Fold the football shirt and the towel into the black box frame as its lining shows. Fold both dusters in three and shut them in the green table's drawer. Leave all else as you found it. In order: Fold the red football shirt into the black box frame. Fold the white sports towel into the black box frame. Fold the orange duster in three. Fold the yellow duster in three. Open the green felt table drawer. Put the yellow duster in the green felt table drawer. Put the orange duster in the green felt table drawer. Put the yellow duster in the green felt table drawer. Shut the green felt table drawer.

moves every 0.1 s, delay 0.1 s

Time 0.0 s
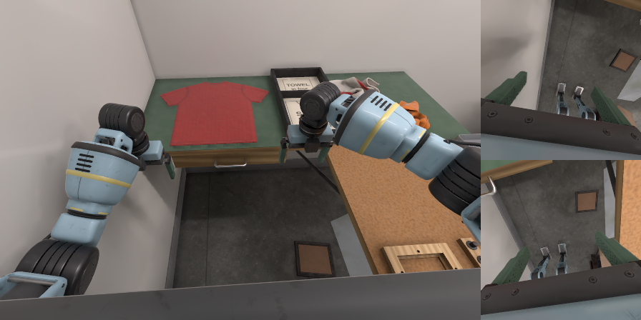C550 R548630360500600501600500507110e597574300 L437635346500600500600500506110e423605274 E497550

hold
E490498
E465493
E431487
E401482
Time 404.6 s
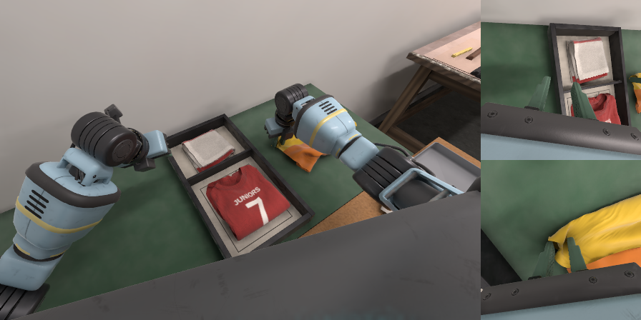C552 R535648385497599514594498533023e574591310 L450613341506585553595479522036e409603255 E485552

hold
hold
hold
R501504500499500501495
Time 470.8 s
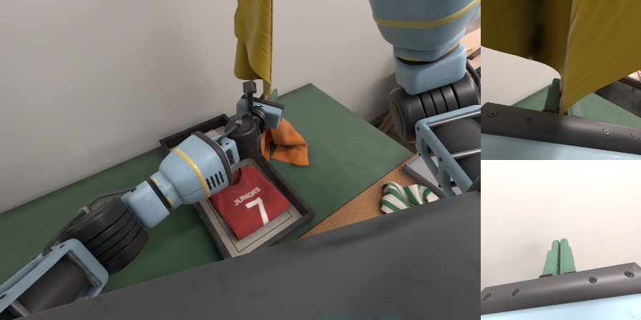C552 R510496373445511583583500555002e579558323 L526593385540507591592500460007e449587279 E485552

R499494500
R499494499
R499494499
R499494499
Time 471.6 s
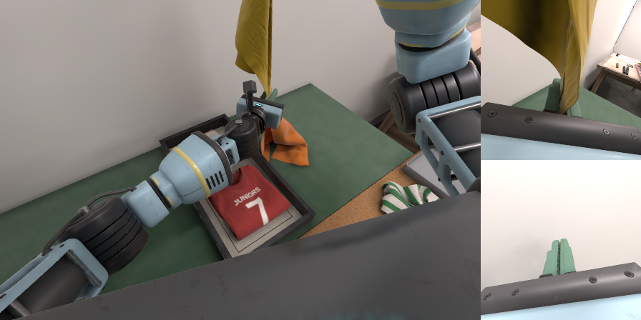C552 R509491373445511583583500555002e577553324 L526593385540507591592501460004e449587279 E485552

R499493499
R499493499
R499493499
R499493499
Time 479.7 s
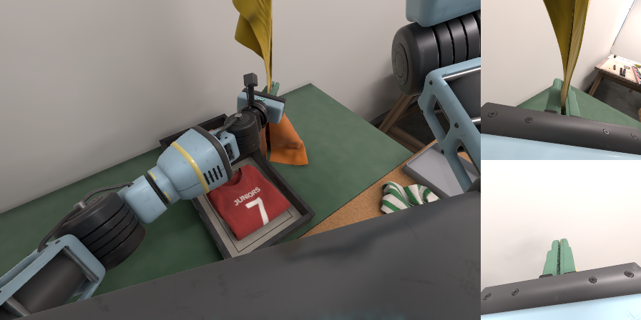C552 R506473371446513583584500555002e569536325 L526589385541506591591500459003e448585280 E485552

hold
hold
hold
hold
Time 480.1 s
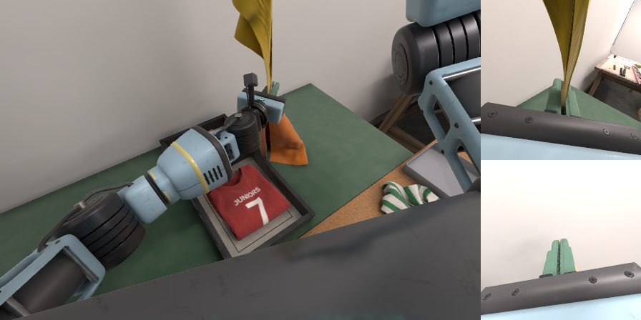C552 R506473371446513583584500555002e569536325 L526589385541506591591500459003e448585280 E485552

hold
hold
hold
hold
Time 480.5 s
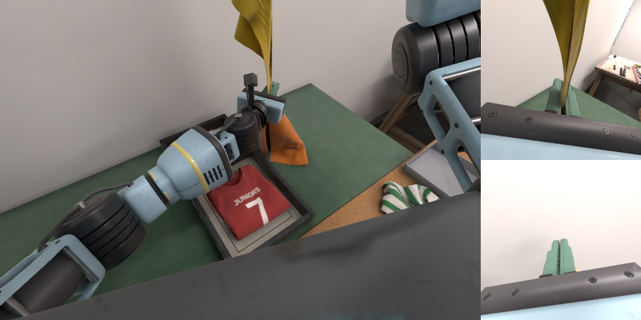C552 R506473371446513583584500555002e569536325 L526589385541506591591500459003e448585280 E485552

hold
hold
hold
hold
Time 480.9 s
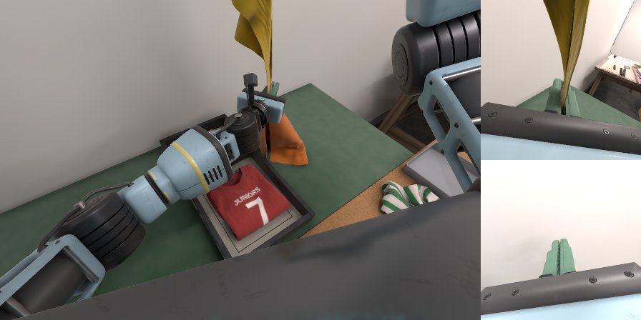C552 R506473371446513583584500555002e569536325 L526589385541506591591500459003e448585280 E485552

hold
hold
hold
hold
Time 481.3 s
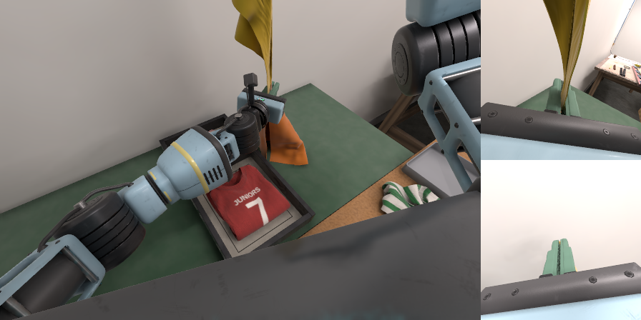C552 R506473371446513583584500555002e569536325 L526589385541506591591500459003e448585280 E485552

hold
hold
hold
hold
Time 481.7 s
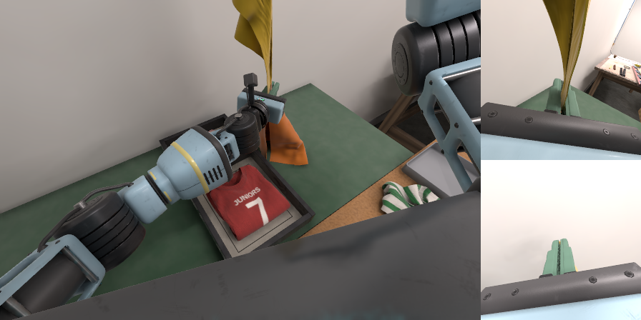C552 R506473371446513583584500555002e569536325 L526589385541506591591500459003e448585280 E485552

hold
R500497499502500501500 L499506500500500500505
hold
hold
hold
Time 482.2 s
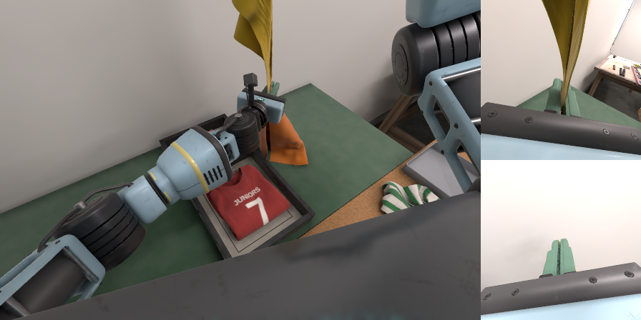C552 R506473371446512583584500555002e569537325 L526588384542505591591500458004e448585280 E485552

hold
hold
hold
hold
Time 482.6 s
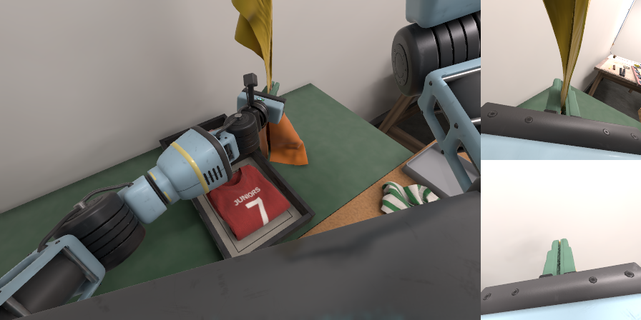C552 R506473371446512583584500555002e569537325 L526588385542505591591500458004e448585280 E485552

hold
hold
hold
R500496500
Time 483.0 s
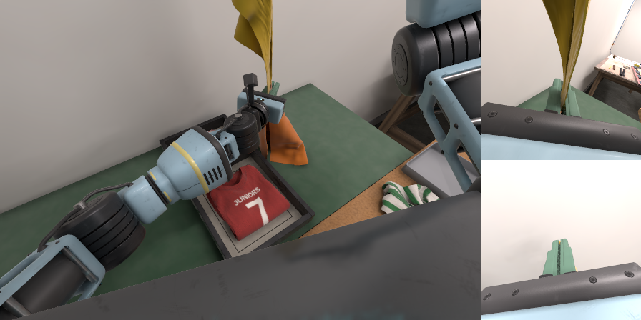C552 R506473371446512583584500555002e569537325 L526588384542505591591500458004e448585280 E485552

R499493499
R498491499
R498491499
R499491499
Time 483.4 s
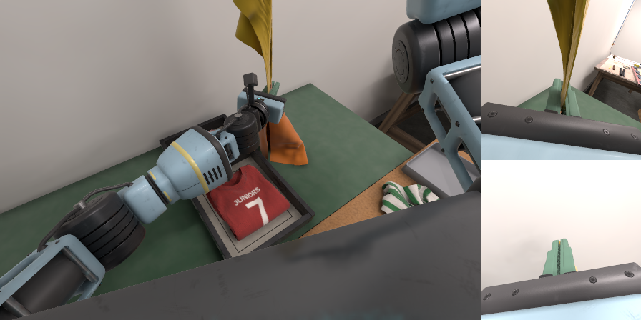C552 R506472370446513583584500555002e569535325 L526588385542505591591500458004e448585280 E485552

R499490498
R499490498
R498490499
R498491499
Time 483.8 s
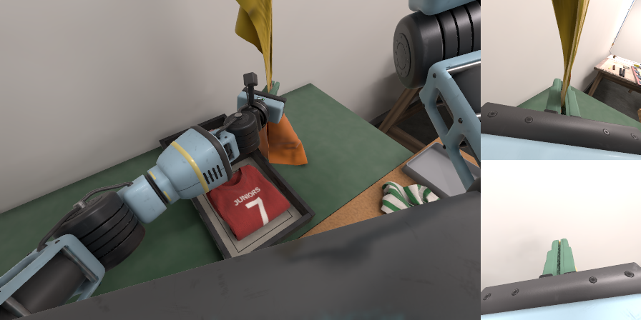C552 R506469370446513583584500555002e568532325 L527588384542505591591500458004e448585280 E485552

R499491499502499501500
R499492499 L499507500500499500505
R499492499
R499492499
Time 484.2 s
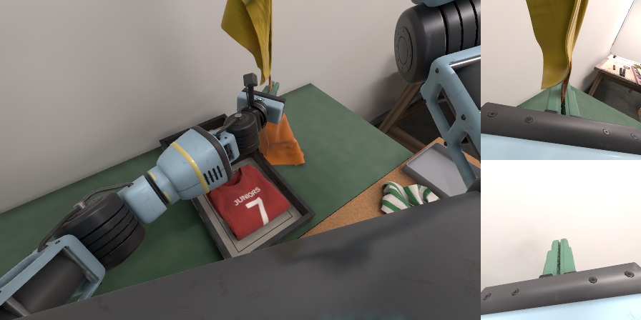C552 R505466370445512583583500555002e567531324 L526588385541505591591500459003e449585280 E485552

R499491499
R499490499
R499490499
R499490499
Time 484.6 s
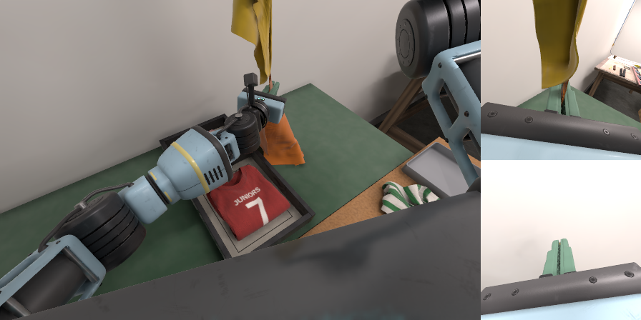C552 R505464370445513583583500555002e566528324 L527588385541505591591500459003e449585280 E485552

R498490498
R498491498
R498490499
R499490499
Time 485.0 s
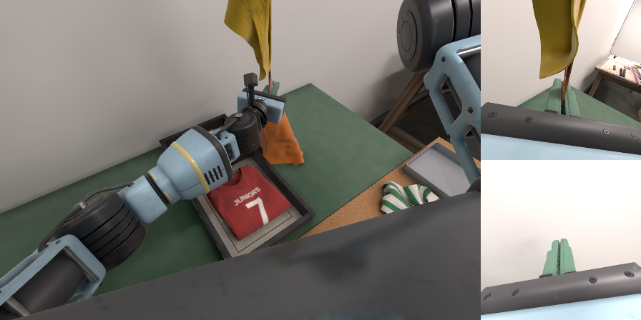C552 R504461369445513583583500555002e565526323 L527588385541505591591500459003e449585280 E485552

R499490498
R499491499
R499491499
R499490499
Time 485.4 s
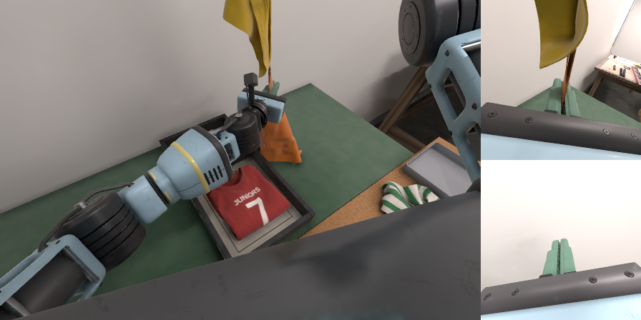C552 R504459369445513583583500555002e564524323 L527588385541505591591500459003e449585280 E485552

R499490498
R498491499
hold
hold
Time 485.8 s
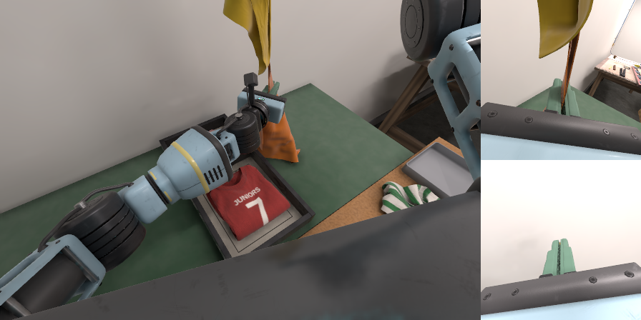C552 R504457369445513583583500555002e563522322 L527588385541506591591500459003e449585280 E485552

R500496499
hold
hold
hold
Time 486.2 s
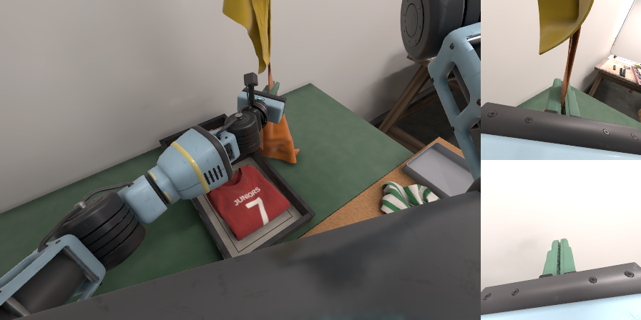C552 R504457369445512583583500555002e563522322 L527588385541505591591500459003e449585280 E485552

hold
hold
hold
hold
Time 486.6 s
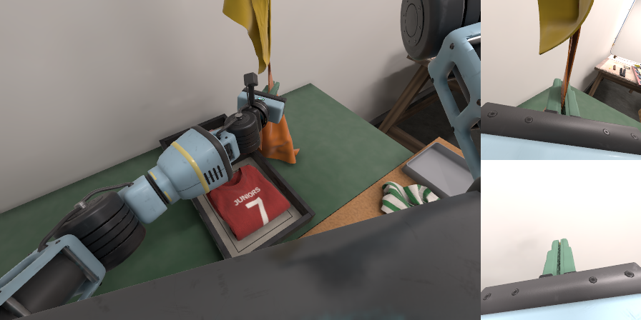C552 R504457369445513583583500555002e563522322 L527588385541505591591500459003e449585280 E485552

hold
hold
hold
hold
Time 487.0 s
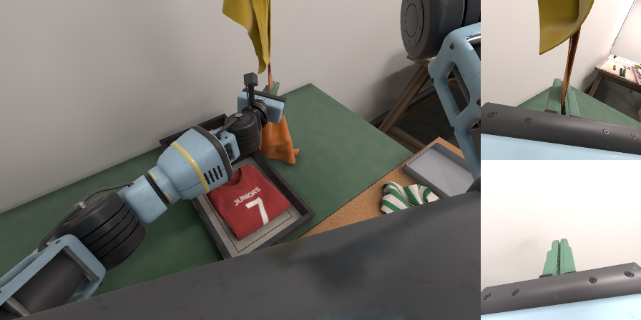C552 R504457369445513583583500555002e563522322 L527588385541505591591500459003e449585280 E485552

hold
hold
hold
hold
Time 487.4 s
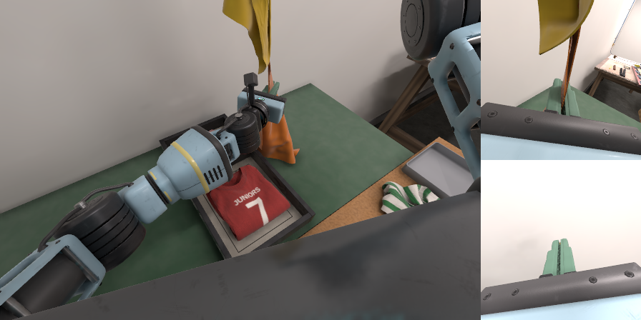C552 R504457369445513583583500555002e563522322 L527588385541505591591500459003e449585280 E485552

hold
hold
hold
hold
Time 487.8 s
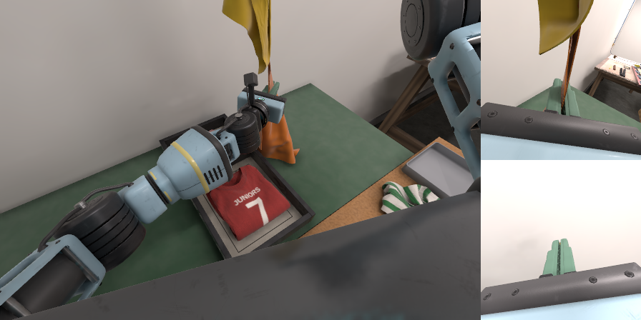C552 R504457369445513583583500555002e563522322 L527588385541505591591500459003e449585280 E485552

hold
R504507501
R508517502
R510523504
R510524505
